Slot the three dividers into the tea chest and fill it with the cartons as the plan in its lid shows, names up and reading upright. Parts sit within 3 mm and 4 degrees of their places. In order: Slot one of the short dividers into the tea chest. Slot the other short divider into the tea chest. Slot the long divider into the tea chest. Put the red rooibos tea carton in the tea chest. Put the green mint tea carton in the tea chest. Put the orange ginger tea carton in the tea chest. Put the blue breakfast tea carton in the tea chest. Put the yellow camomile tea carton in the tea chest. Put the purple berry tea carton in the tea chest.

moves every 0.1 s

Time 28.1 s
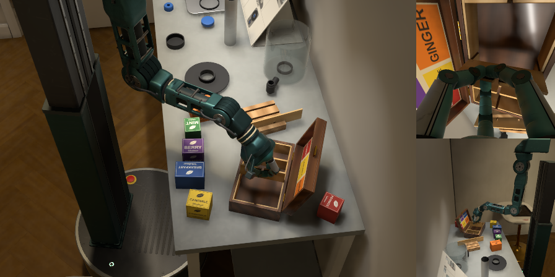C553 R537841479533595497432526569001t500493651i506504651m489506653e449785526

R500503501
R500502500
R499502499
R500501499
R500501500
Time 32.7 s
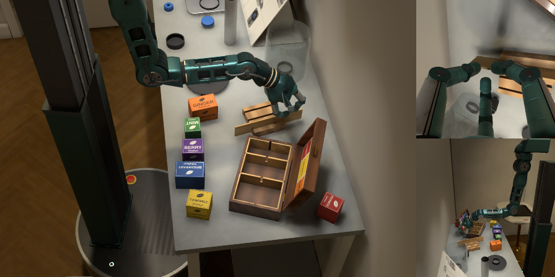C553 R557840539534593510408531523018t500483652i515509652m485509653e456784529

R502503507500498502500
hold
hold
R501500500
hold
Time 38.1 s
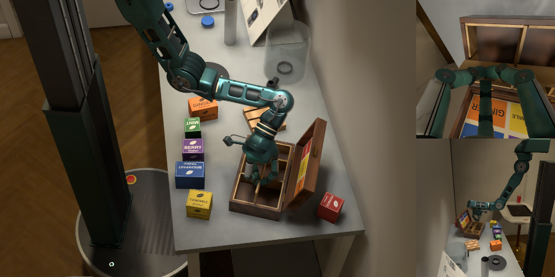C553 R529838471498597476570518569002t500493649i506504648m489506652e480777517

R499499499507499497500
R500499500507499497500
hold
R500500500
hold
hold
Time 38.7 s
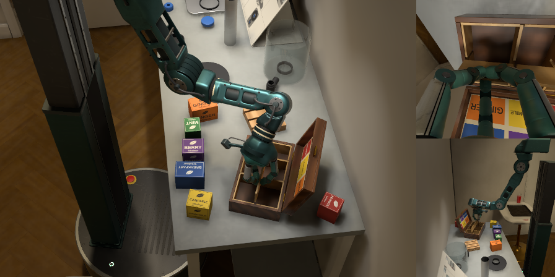C553 R529838471502599483570511571002t500493649i506504648m489506652e478777516

R499502499501499500500
R499504499
R500504499501499499500
R501503500
R500504500500500500500
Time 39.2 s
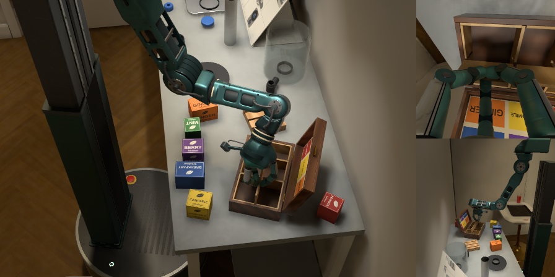C553 R529840470503599484569509572002t500493649i506504648m489506652e478778515

R500506501
R501505500
R501504499
R500503500
R498502500
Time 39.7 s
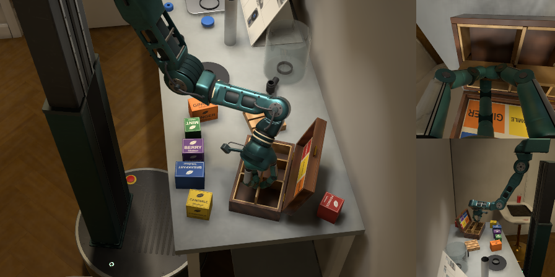C553 R529842470502599484569510572002t500493649i506504648m489506652e479777515

R499502500
R500502500
hold
hold
hold
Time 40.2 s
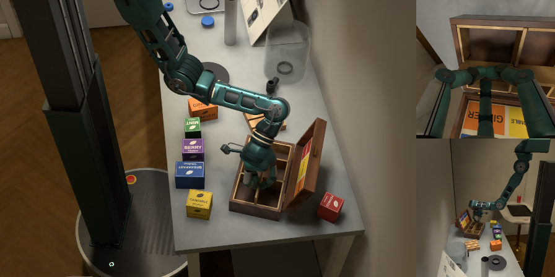C553 R529843470503599484569510572002t500493649i506504648m489506652e478777515

R500505500
R500510500501500500500
R500512500
R500512500
R500511500
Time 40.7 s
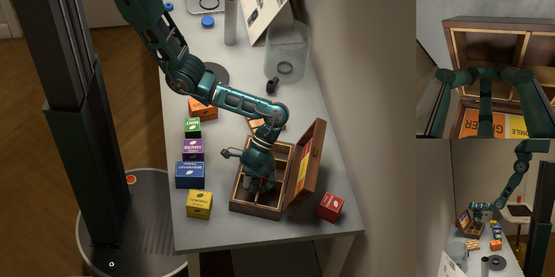C553 R529848470502599485569509572002t500493649i506504648m489506652e480777515

R500510500
R500509500
R500506500
R500503500
hold
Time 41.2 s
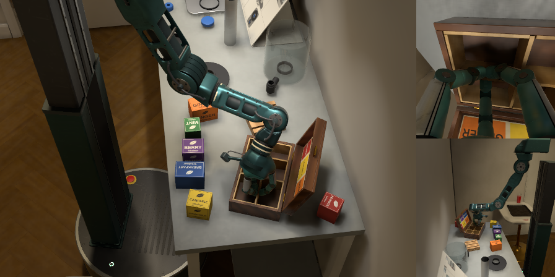C553 R529852470502599485569509572002t500493649i506504648m489506652e481776514

hold
Rt500505497m516491490
Rt500502499i495497497m512493493
Rt500495502i502501502m503498498
Rt500491504i508504504m497502501
Rt500491504i509505504
Rt500493502i509505503m497502500
Rt500498500i504502501m498501500
